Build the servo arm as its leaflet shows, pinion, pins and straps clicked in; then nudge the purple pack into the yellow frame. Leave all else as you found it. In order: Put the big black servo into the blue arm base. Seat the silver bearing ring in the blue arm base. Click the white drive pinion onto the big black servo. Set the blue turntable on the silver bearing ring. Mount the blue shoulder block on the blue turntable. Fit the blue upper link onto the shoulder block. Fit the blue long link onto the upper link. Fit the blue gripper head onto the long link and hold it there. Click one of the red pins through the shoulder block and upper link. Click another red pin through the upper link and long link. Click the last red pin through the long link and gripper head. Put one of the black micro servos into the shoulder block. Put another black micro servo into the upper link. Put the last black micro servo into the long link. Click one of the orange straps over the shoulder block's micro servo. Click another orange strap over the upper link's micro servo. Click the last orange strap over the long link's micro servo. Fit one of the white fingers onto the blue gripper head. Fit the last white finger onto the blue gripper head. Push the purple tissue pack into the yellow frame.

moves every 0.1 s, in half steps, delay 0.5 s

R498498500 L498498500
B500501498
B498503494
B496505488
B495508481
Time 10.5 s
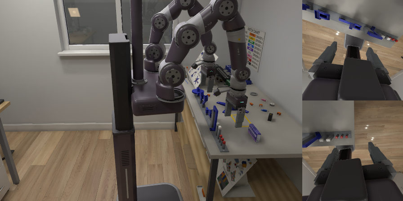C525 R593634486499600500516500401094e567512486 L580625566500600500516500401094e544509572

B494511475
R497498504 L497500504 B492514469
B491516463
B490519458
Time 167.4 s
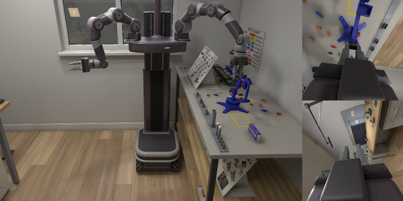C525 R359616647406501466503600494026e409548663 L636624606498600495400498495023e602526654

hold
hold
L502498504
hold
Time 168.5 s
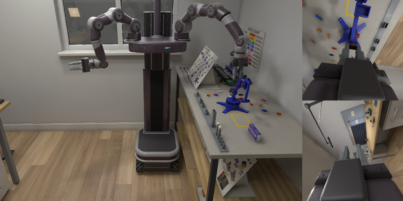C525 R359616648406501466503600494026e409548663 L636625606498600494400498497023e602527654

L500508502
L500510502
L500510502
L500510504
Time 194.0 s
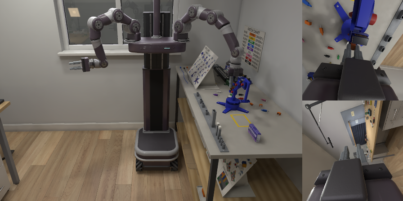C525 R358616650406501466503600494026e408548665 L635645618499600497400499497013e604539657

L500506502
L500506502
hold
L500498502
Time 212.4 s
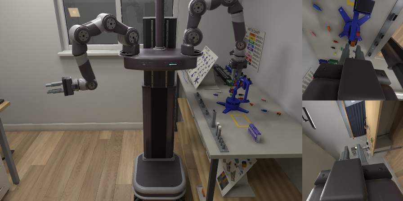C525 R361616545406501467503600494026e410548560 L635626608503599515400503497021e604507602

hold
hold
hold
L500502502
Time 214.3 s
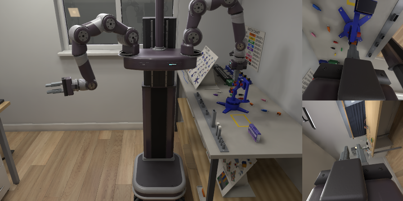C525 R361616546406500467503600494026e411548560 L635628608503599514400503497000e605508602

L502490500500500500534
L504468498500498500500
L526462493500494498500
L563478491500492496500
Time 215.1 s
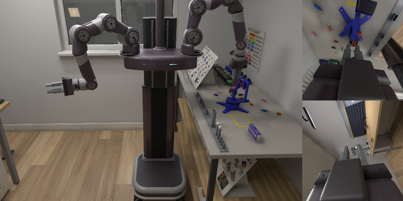C525 R361616546406500467503600494026e410548560 L636624608503599515400504496034e603505601

L591512473496490494500
L586528470496490494500
L572548470496490494500
L556566469496490494500
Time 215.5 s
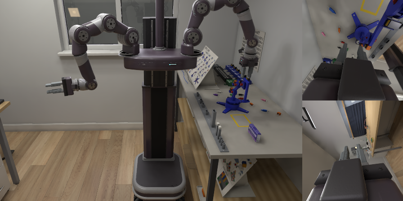C525 R361616545406500467503600494026e410548560 L655622604505599514401506489034e613510599

L537566474496492494500
L521554483496494494500
L508534490
L500514496
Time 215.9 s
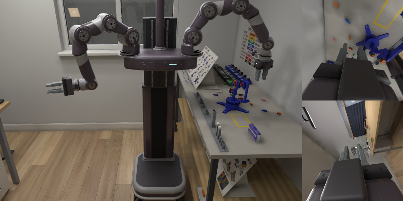C525 R360616546406500467503600494026e410548560 L675627598507599513402509481034e625522596

hold
hold
hold
R500504500 L500502502
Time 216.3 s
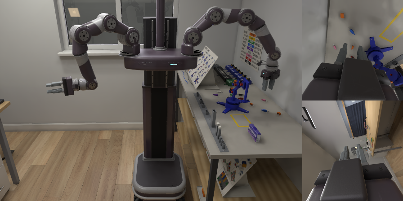C525 R361616545406500467503600494026e410548560 L682640593508599511404511475034e630533594

R500516502e500516500 L500514502e498518502
R498532502e500532500 L500532500e498534500
R498544500e500544500 L498544500e500544500
R500552500e500552500 L498550500e502550500
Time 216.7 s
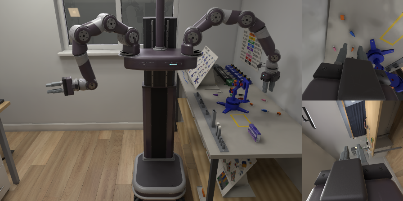C525 R361616545406500467503600494026e410548560 L682641592509599511404512475034e630534594

R500554502e500554500 L498552502e502552500
R498546502e500546500 L500544502e500546500
R498540500e500540500 L500538500e500542500
R500532500e500532500 L500532500e498534500
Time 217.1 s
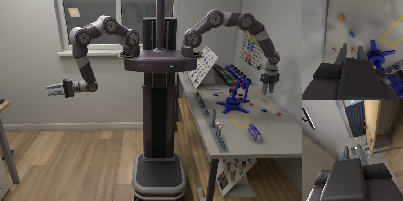C525 R361621546406500467503600494026e410555560 L682647592509599511404512475034e630540594

R500518502e500518500 L500518500e498522502
hold
hold
L498500502
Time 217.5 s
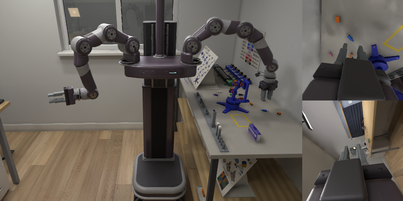C525 R361631546406500467503600494026e410564560 L682657592509599511404512475034e630549594

hold
hold
L516500495498498500500
L543504486496494498500
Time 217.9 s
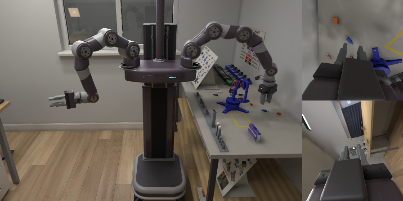C525 R361636546406500467503600494026e410568560 L682661592509599511404512475034e630554594

L567508477492492496500
L585512472490492496500
L575520476490492496500
L547528484492494498500
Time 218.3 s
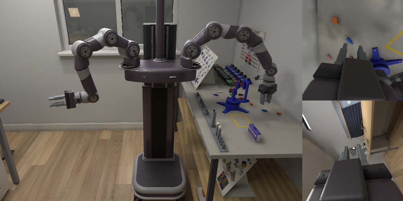C525 R361636546406500467503600494026e410568560 L682661592509599511404512475034e630554594

L522522493496498498500
L506510498
hold
hold
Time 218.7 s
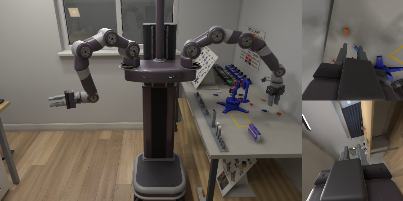C525 R361636546406500467503600494026e410568560 L698663587511599506406512469034e637568593

L500502502
L502518500500494498500
L504532500500490498500
L504536502
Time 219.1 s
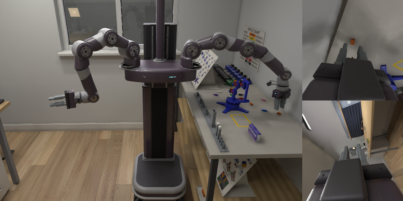C525 R361636546406500467503600494026e410568560 L702668585511599503406512467034e638574593

L504530502
L502516502
hold
hold
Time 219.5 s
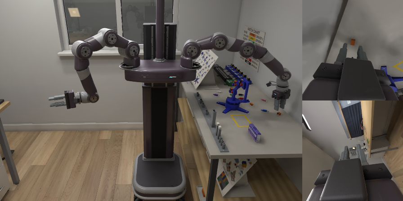C525 R361636546406500467503600494026e410568560 L703669585512599504407513465034e638575593

L498498500
hold
hold
L500498502500500500466
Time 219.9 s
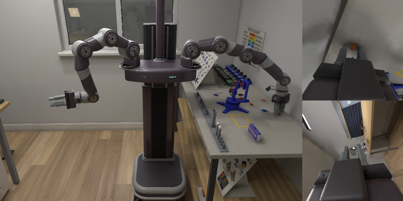C525 R361636546406500467503600494026e410568560 L704676585512599504408513463034e638583593

hold
L498498500
hold
hold
hold
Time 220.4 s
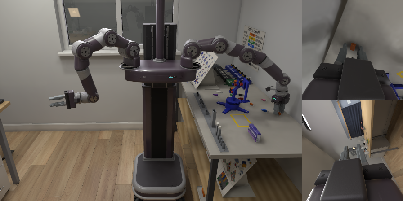C525 R361636546406500467503600494026e410568560 L704676585512599504408513463034e638583593

L498478500
L494452500500500502500
L482426503500504502500
L464412504502508504500
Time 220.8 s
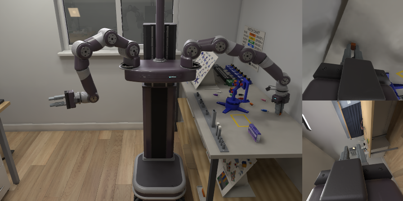C525 R361636546406500467503600494026e410568560 L704675585512599504408513463013e638582592

L454406504502508506500
L448406503502510506500
L446406505504510506500
L446408505504508506500
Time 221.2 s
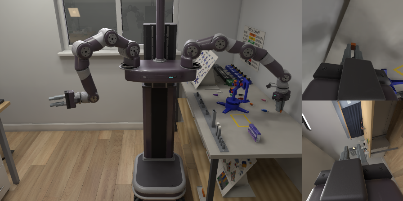C525 R361636546406500467503600494026e410568560 L703669585512599504408513463013e638577592

L446408503504510506500
L446408505502510506500
L446408505502510506500
L446410505504510506500
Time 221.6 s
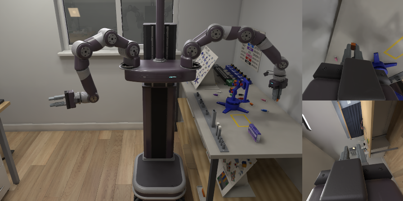C525 R361636546406500467503600494026e410568560 L692646586510599505405511471013e630549593

L440414503504510506500
L432420503502510506500
L420434502502510506500
L410452500504508506500
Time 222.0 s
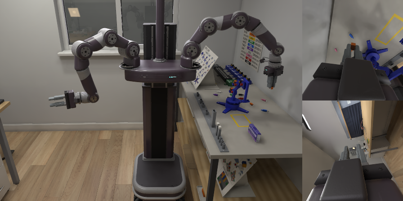C525 R361636546406500467503600494026e410568560 L680626587508599506403509478013e618531594

L402474497504510506500
L400492495502510506500
L403510487502510506500
L413524482502508506500
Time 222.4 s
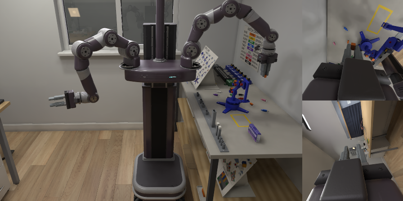C525 R361636546406501467503600494026e410568560 L665609587506600507401507486013e603517596

L443536483502506506500
L472538491500504504500
L490526496500502502500
L498508500
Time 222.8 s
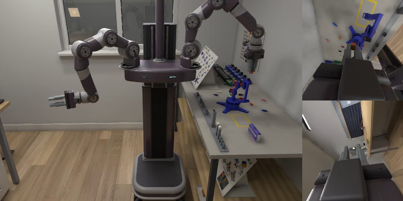C525 R360636546406501467503600494026e410568560 L643607585504600509400505494013e587510597

hold
hold
L500504502484502499500
L500508504472504499500
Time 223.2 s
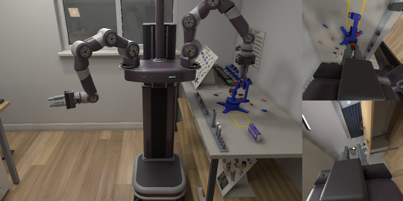C525 R360636545406501467503600494026e410568560 L635614583502600510400502497013e586510595

L500508508472502499500
L502508508476500499500
L502508506
L502506502496500500500
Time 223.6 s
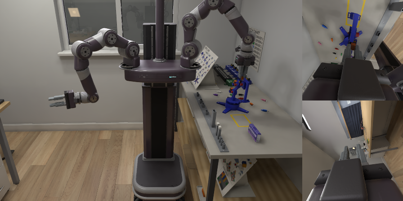C525 R360636546406501467503600494026e410568560 L635615582502600508400502497013e586510595

L500504496
L500502494502500500500
L500500496510500500500
L502500500518500501500
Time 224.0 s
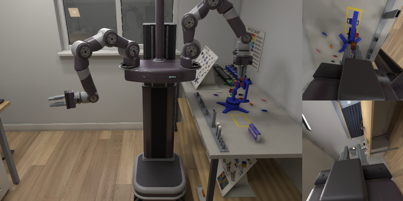C525 R360636546406501467503600494026e410568560 L635617584503599488400503498013e585510600

L502502500522500501500
L502502500522500501500
L502504502516500499500
L502504502510500499500
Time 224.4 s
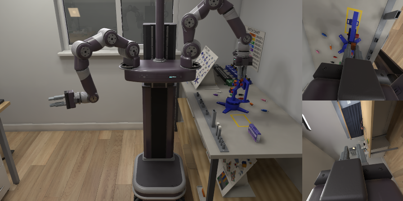C525 R360636546406501467503600494026e410568560 L635617583503600491400503498013e586511599

L500502502506500500500
hold
hold
hold
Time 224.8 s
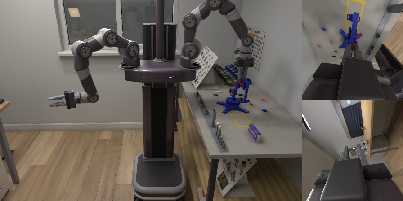C525 R360636546406501467503600494026e410568560 L635618583502600505400503498013e587511596

L500502502
L500506502
L500506502
hold
hold
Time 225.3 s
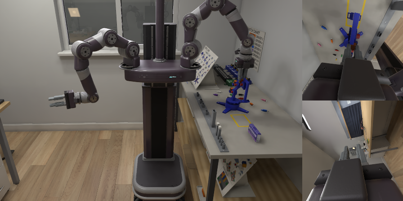C525 R360636546406501467503600494026e410568560 L635619583503600509400503498013e588512595

L500500502500500500510
L502500502500500500508
hold
hold
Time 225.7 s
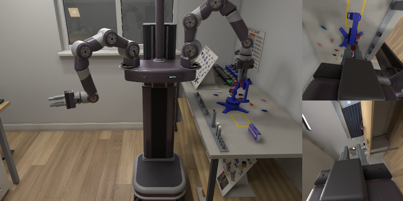C525 R360636546406501467503600494026e410568560 L635620583503600509400503498013e589512595

hold
hold
L500488502504500500500
L500478504508500500500
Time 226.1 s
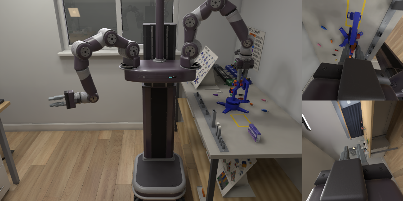C525 R360636546406501467503600494026e410568560 L635620583503600509400503498021e589512595

L502484506514500501500
L502494508516500501500
L502498506510500500500
hold
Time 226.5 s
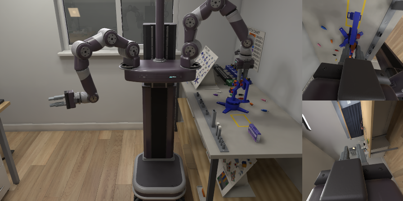C525 R360636546406500467503600494026e410568560 L635619583503599510400503498021e588512595

hold
L500500500500500500479
hold
hold
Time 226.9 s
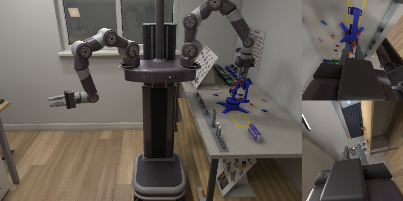C525 R360636546406501467503600494026e410568560 L635617585502598519400503498021e588512593

hold
hold
hold
L500502502
L500506500
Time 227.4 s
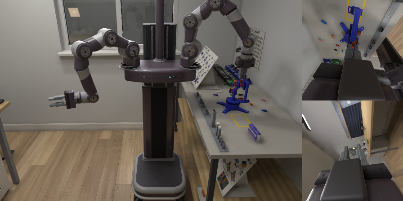C525 R360636546406501467503600494026e410568560 L635617585502598519400503498000e588512593

L500510500
L502510500
L502510500
L500512500
L500514502
L500516504
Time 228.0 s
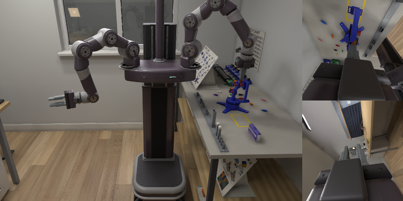C525 R360636546406501467503600494026e410568560 L635618584502598519400503498000e589512593

L500518506
L500520508
L500522508
L500524510
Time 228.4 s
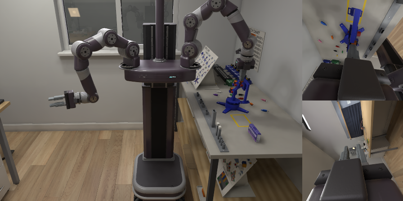C525 R360636545406501467503600494026e410568560 L635619584503598519400503498000e590513592

L504498506500500500500
hold
hold
hold
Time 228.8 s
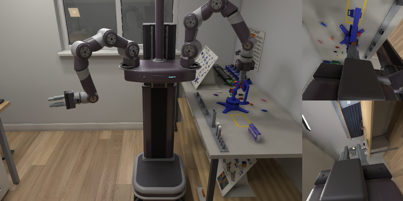C525 R360636545406501467503600494026e410568560 L635621583503598518400503498000e591513592

hold
hold
hold
L500482502500498502526
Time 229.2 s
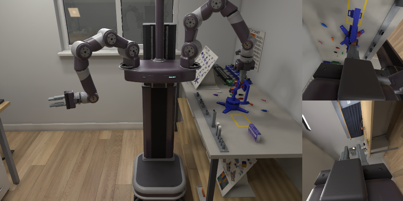C525 R360636546406501467503600494026e410568560 L635620583504598517400504498000e590513592

L494460500500494502500
L464460500496478500500
L430474499490462500500
L417486476490456501500
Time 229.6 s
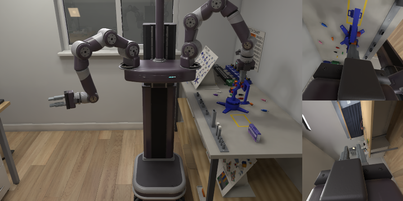C525 R360636545406501467503600494026e410568560 L635620583504598517400504498000e590513592

L417496448490454503500
L421502432492452504500
L428506426492450506500
L434516423494450508500
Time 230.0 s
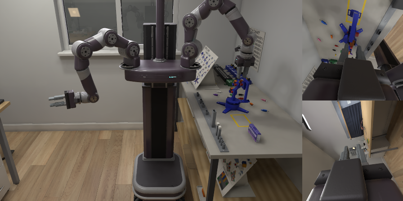C525 R361636546406500467503600494026e410568560 L630613582502599515401504486026e581509596

L442528419494450508500
L454544420496450506500
L464556422498450508500
L476566425498450508500
